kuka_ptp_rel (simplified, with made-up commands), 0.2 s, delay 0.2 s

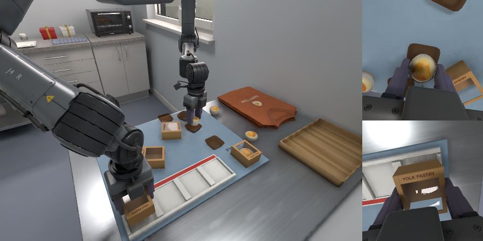R joints 32 49 -50 80 -74 -31 117, 434 -372 91, -1 0 -100, -25 -97 0, 69. L joints -6 8 -47 101 24 -92 24, 292 28 76, 0 0 -100, 0 -100 0, 44. Torso joints 602. Base. Camera 688 -473 532, -55 58 -59, 72 69 1

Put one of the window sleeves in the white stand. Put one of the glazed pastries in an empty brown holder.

R: PTP_REL {A1 -0.24, A2 -1.00, A3 -0.57, A4 -2.12, A5 1.84, A6 -0.08, A7 -1.83}
R: GRIP(65.0)
L: PTP_REL {A1 -0.47, A2 -0.76, A3 0.90, A4 -1.71, A5 -0.34, A6 1.78, A7 -0.42}
L: GRIP(42.0)
